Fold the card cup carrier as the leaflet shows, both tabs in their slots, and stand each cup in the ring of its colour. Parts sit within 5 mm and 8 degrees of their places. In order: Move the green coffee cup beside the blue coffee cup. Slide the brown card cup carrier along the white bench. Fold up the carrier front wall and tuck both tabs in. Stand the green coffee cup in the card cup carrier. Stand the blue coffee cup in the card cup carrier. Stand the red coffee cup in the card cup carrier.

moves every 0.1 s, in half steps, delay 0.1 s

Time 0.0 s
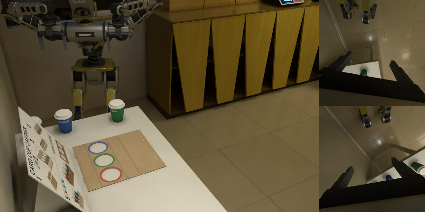C530 R360637637500600500600500504110e297594670 L447643655500600500600500504110e494588709

hold
B500500502
B501500507
B503500515
B504500523
B505500530
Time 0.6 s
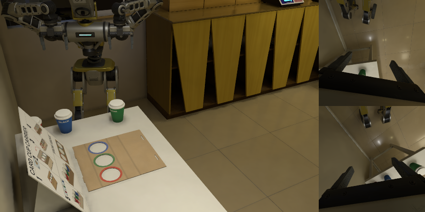C530 R364637635500600500600500508110e299594665 L450643657500600500600500508110e495588713

B507500537
R502500499 L501500502 B508500543
B509501550
L503500501 B510501556
B511501561
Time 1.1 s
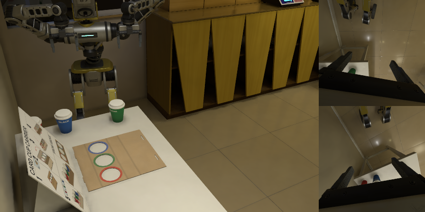C530 R383637628500600500597500525110e314594647 L463643665500600500597500525110e498588728

B512500565
B512500570
B513501574
R503500501 B514501577
R503500501 B514501580
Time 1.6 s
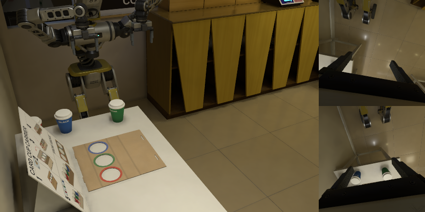C530 R412637625500600500587500550110e341594624 L480643682500600500586500550110e497588752

B514501582
B515502583
B515501583
B515501583
B515501582
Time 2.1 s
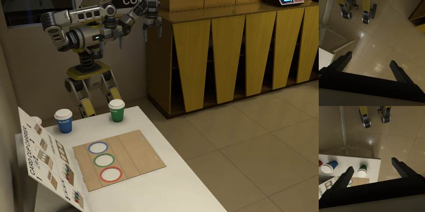C530 R447637631500600500567500575110e379594608 L494643706500600500566500575110e488588778

B514501580
B514501578
B513501576
B513501572
B512501568
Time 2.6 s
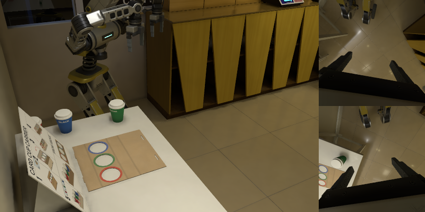C530 R476637646500600500542500591110e418594605 L499643732500600500542500591110e472588799

B511501563
B510500558
B509500552
R499500498 B508500546
B507501539
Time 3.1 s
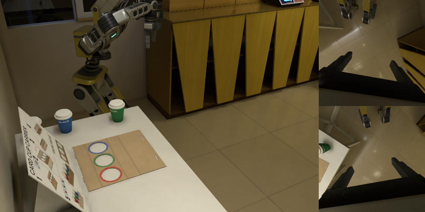C530 R493637662500600500522500598110e445594609 L498643750500600500522500598110e457588810

B506500532
L499500498 B505500525
R499500498 B503500518
B502500511
R497500499 L500500500
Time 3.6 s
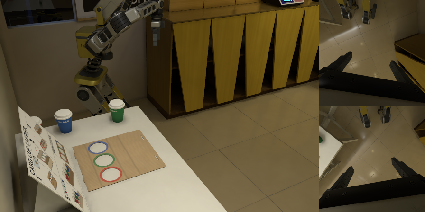C530 R499637669500600500513500599110e456594612 L496643758500600500513500599110e451588814

R499500498 B504500498
B511500493
B518500490
B525500486
B531500483
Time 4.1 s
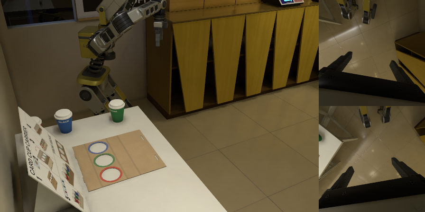C530 R505637666500600500516500599110e460594610 L504643754500600500516500599110e461588812

L502500499 B537499479
B542499476
B548499473
B553499471
B557498468
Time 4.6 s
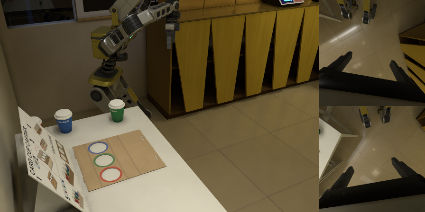C530 R524637652500600500525500597110e474594601 L532642741500600500525500597110e494588802

R499500498 L501500497 B561498465
B564498463
B567498462
B570497461
B571497460
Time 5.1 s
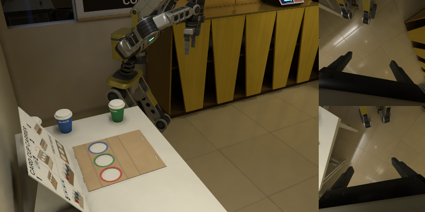C530 R549637629500600500539500592110e493594585 L570642715500600500538500592110e541588781

B572497459
B572497459
B572497460
B571498460
B569498461
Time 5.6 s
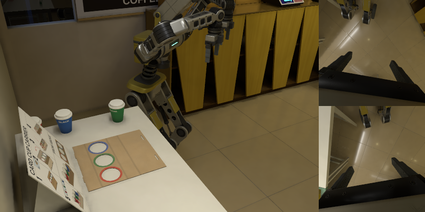C530 R574637600500600500552500585110e511594565 L607642682500600500552500585110e589588751

R500500500 B567498462
B564498463
B561498465
B557498468
B553498471
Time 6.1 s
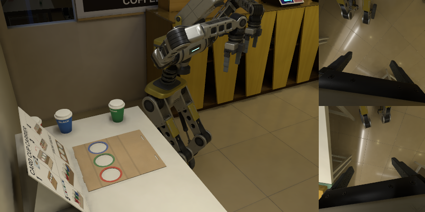C530 R591637571500600500564500577110e524594546 L635643648500600500563500577110e627588720

B547499473
B542499476
L499500503 B536499479
B531499483
R501500502 B524500486
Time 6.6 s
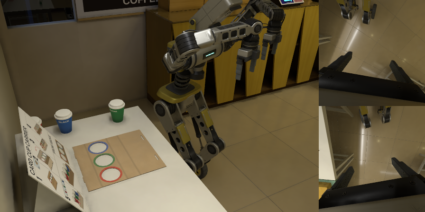C530 R600637552500600500570500571110e531594532 L651643624500600500570500572110e648588697

R501500502 B517500490
B511500494
hold
B502500497
B502500492
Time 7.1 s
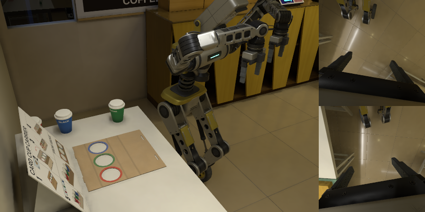C530 R602637547500600500572500570110e533594529 L654643618500600500572500570110e653588691

B504500485
B507500479
B509500474
B511500469
B512500463
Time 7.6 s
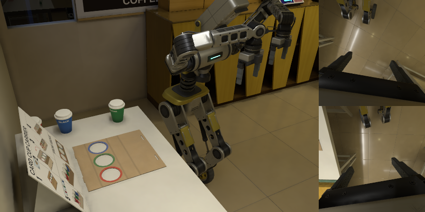C530 R597637541500600500577500563110e526594528 L655643607500600500577500564110e660588679

R497500499 B514500457
L499500498 B516499452
B517499448
B519499443
B520499439
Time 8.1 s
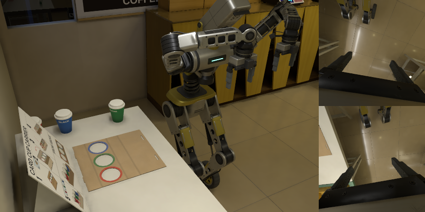C530 R583637528500600500588500548110e512594529 L653642582500600500588500548110e672588652

B521499435
B522498431
B524498427
B525498425
B525498422
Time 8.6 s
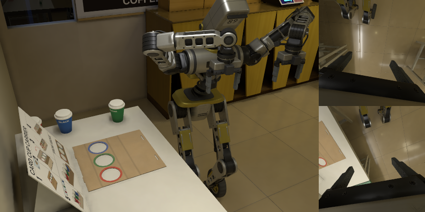C530 R561637514500600500597500523110e492594534 L643643548500600500597500523110e679588610

B526498420
R498500501 B527498418
L499500498 B527498417
B527498415
B527498415
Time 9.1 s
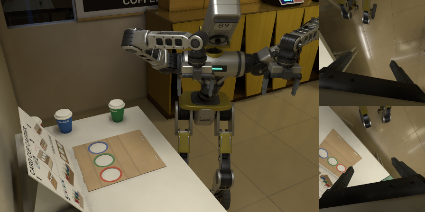C530 R531637506500600500600500492110e472594546 L619643513500600500600500492110e673588561

B528498415
B528498415
B528498415
B527498417
B526498418
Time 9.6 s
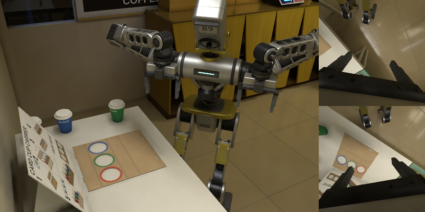C530 R499637508500600500592500461110e456594565 L585643487500600500592500461110e652588515

B526498420
B525498422
B524498425
B524499428
B523499432
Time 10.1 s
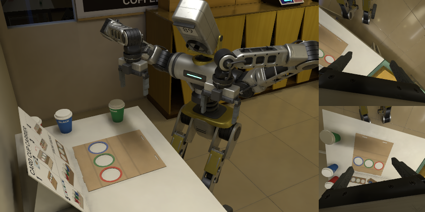C530 R473637519500600500577500436110e448594586 L549642473500600500577500436110e620588481

B521499435
B519499439
B518499443
B517499448
B516499453
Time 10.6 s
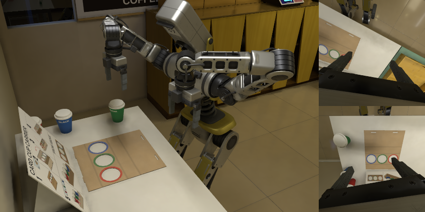C530 R455637532500600500560500420110e446594603 L519643470500600500560500420110e590588462

L503500501 B514499459
B512500464
L502500499 B510500469
R501500497 B508500474
B506500480
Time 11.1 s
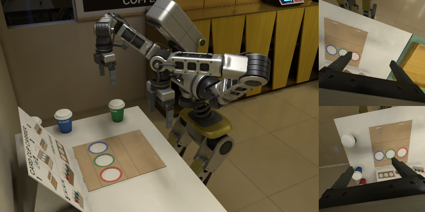C530 R446637541500600500549500413110e446594612 L501643472500600500549500413110e571588454

B504500486
L502500499 B503500493
hold
hold
hold
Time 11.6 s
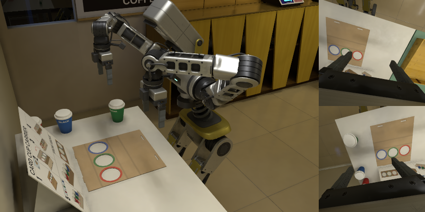C530 R444637543500600500547500412110e446594614 L498643472500600500547500412110e567588453

hold
hold
R501516523499514498500
R503534547497532497500
R505550564494552494500
R507560570494566489500
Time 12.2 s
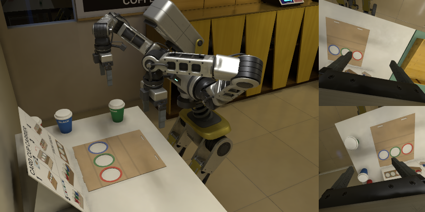C530 R445642550501600498532498405110e446598625 L498643472500600500547500412110e567588453

R508568567496574487500e512536585
R506570561496576487500e516538579
R507572559497576486500e517546575
R507578557499574484500e517554570
R507588557499568484500
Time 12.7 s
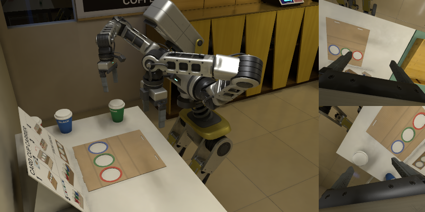C530 R446661567510599490463494407110e450610646 L498643472500600500547500412110e567588453

R507592557502558487500
R505576547501534491500
R505552532
R503528516
R500510506
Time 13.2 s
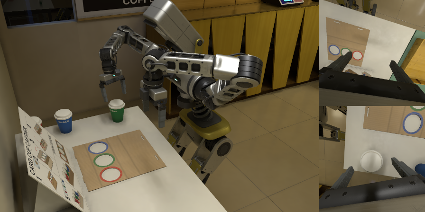C530 R448681579514598485433499426110e455624658 L498643472500600500547500412110e567588453

R499502503
Re498508501
hold
hold
R503522497
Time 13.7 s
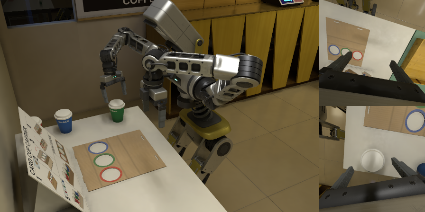C530 R448681579514598486433499425110e454625658 L498643472500600500547500412110e567588453

R506544494
R506554494
R506552494
R504540494
R503526497
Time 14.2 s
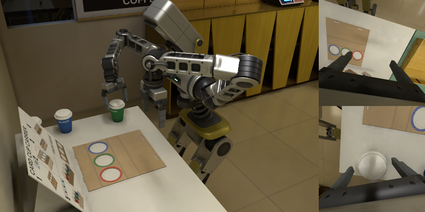C530 R449693578514598486433499425110e452627656 L498643472500600500547500412110e567588453

Re498512501
hold
R500500500
R500500500501500502469
R500500500
